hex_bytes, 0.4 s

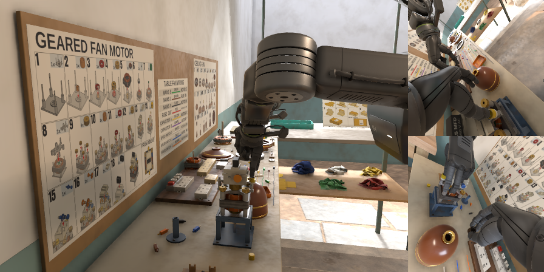R 139 251 1057, -5 100 -3, -84 -6 -54, 8, tips 13 29 104, 20 50 105, 5 49 104, -9 36 47, -18 35 43. L 139 265 902, -11 99 0, -21 -2 -98, 57, tips 12 -3 104, 20 -73 105, 5 -73 105, -9 -34 56, -18 -33 50. Camera 453, 0 18 98, 100 0 0

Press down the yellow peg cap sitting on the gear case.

7FA809805800800800FFF8008008008008008008008008008008008008008008007F18187978008008006408047EE802800800800800800800800800800800800800
